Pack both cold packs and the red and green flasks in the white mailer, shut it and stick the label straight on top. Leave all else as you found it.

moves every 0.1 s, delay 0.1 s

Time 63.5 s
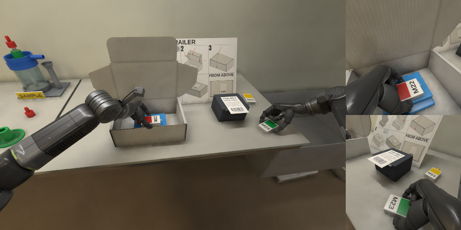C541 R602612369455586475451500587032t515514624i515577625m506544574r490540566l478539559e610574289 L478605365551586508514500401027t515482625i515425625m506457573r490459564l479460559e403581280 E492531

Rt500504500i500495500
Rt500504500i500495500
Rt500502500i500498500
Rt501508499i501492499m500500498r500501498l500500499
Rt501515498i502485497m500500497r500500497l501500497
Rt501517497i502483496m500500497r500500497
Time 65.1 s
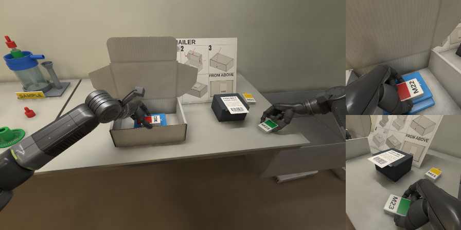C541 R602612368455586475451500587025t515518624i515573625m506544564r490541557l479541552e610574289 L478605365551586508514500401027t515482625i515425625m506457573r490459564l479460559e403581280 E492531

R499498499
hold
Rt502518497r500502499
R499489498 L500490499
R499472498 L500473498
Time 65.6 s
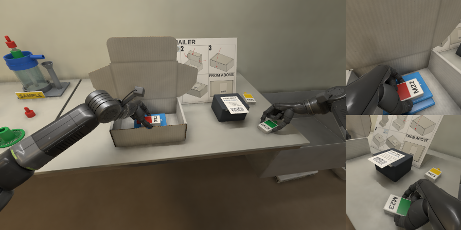C541 R602612369455586475451500587025t515518624i515573625m506545563r490543556l478542551e610574289 L478605364551586507514500401027t515482625i515425625m506457573r490459564l479460559e403581280 E492531

R492457498 L499456496
R479450497500502500500 L498449491500499500500e498474506
R464453497500504500500 L488454486501496499500e488478499
R450460497500505500500e508501491 L471463480502491496500e475488486
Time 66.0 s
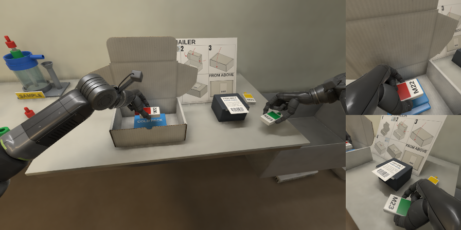C541 R596595368455586476453500588025t515518624i515572625m506545563r490543556l478542551e614572286 L477588362551585508516500401027t515482625i515424625m506457573r490459564l479460559e400572281 E492531

R440472496500505500500e504504494 L454476476503486494500e465499474
R435481496500505500500e500506498 L445482474504483493500e460502464
R435490495500505501500e496509502 L443488473504483492500
R436495496500506501500e492509506 L443489474504483492500
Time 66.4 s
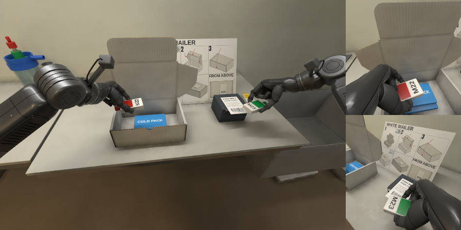C541 R572585367454586479460500592025t515518624i515572625m506545563r490543556l478542551e615574285 L459578353555580524536503407027t515482625i515424625m506457573r490459564l479460559e385572267 E492531

R436496496500506501500e488508509 L443489474504482492500
R436496496500505501500e484506513 L443489473504482493500
R436497496500505500500 L443490473504482493500
R435497496500505500500 L443490474504482493500
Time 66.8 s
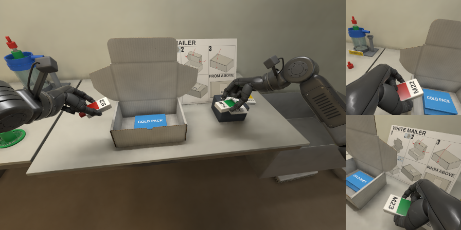C541 R545584366452586483467500594025t515518624i515572625m506545563r490543556l478542551e609577290 L435573343554572543560503420027t515482625i515424625m506457573r490459564l479460559e372571247 E492531

R435496496500505501500 L444489474504482492500
R436497496500506501500 L445489474505483492500
R437497496500506500500 L458491479504487495500
R437496496501505500500 L479495489501493498500
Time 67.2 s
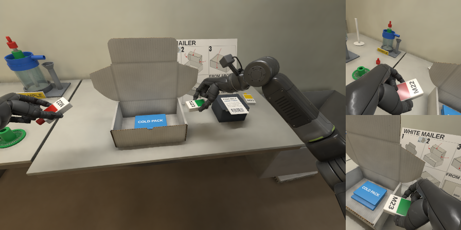C541 R521583365450586486474500597025t515518624i515572625m506545563r490543556l478542551e599578297 L414569334549563560577501436027t515482625i515424625m506457573r490459564l479460559e366566229 E492531

R437497497501505500500
R437498497500505500500e456496520 L501499501500500500500
R442504497500505500500e458497516
R452515499500505500500
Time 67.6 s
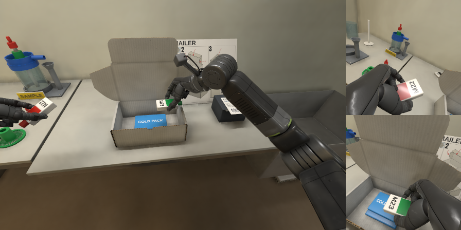C541 R490582364450586490482500598025t515518624i515572625m506545563r490543556l478542551e578577307 L409568332547561563580500440027t515482625i515424625m506457573r490459564l479460559e365564223 E492531

R469527501
R487535503
R499533503
R501525501
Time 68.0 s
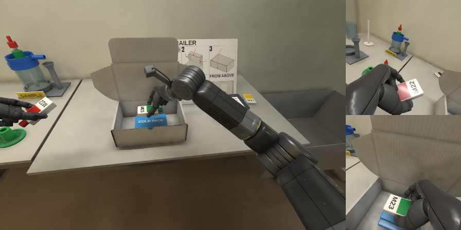C541 R479593365450586492485501599025t515518624i515572625m506545563r490543556l478542551e572582307 L409568332547561563580500440027t515482625i515424625m506457573r490459564l479460559e365564224 E492531

R501516500t501509499i501491499
Rt501500500i500499500
Rt500499500i500501500
Rt500499500i500501500 L501499499
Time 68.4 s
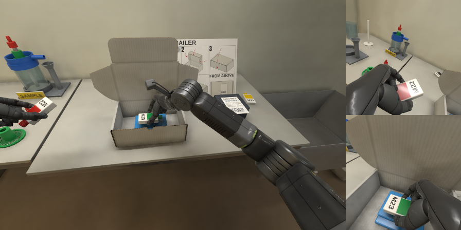C541 R479600365450586492485500599027t516517625i515573626m506545563r490543556l478542551e572586306 L409568332547561563580500440027t515482625i515424625m506457573r490459564l479460559e365563224 E492531

Rt499498500i500502500
Rt500498500i500502500
Rt500492500i500509500m500499504r500498504l500499503
Rt500494500i500509500m500498507r500499503
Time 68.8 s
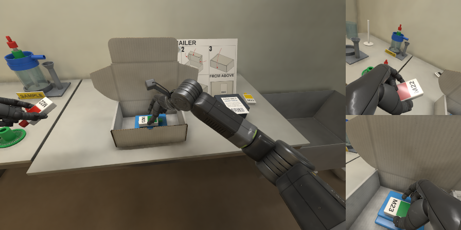C541 R479600365450586492485500599031t515515625i515576626m506545563r490543556l478542551e572586306 L409568332547561563580500440027t515482625i515424625m506457573r490459564l479460559e365564224 E492531

Rm500499509r500498507l501498506
Rr500500504
Rm500501504r500500504l500500503
Rr500500502l500500502
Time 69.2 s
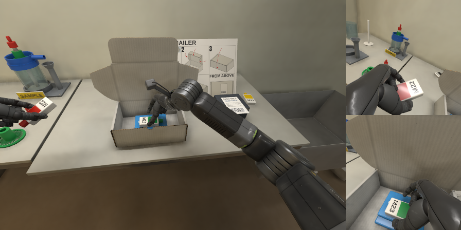C541 R479600365450586492485500599040t515509625i515584626m506543572r490541563l479539557e572586306 L409568332547561563580500440027t515482625i515424625m506457573r490459564l479460559e365564224 E492531

Rm500500502r500500502l500500502
hold
Rr500499501
Rr500499501
hold
R502499499 L502498499
R503500500r500500501 L503498499
hold
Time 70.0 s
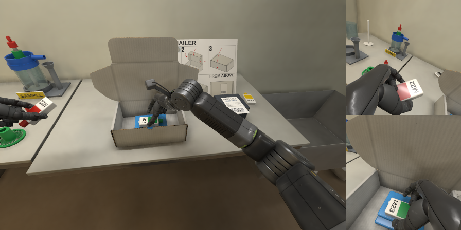C541 R479600365450586492485500599040t515509625i515584626m506543574r490540565l479540559e572586306 L409568332547561563580500440027t515482625i515424625m506457573r490459564l479460559e365564224 E492531

hold
R501498499
hold
L501499499t500497500i500504500
Lt500491499i501509499m500500499r500500499l500500499
Lt501485497i502515497m500500497r500500497l500500498
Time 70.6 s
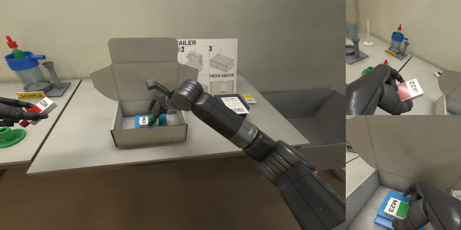C541 R480600365450586492485500599040t515509625i515584626m506543574r490540566l479540559e572586306 L409568332547561563580500440026t515482625i515425625m506457573r490459564l479460558e365564224 E492531

Lt501481496i502518496
R501499499 Lt502485497i502515497m500500497r500500497l501500498
Lt501491499i501509499m500500497r500500497l501499498
Lt501493499i501507499m500500497l501499498
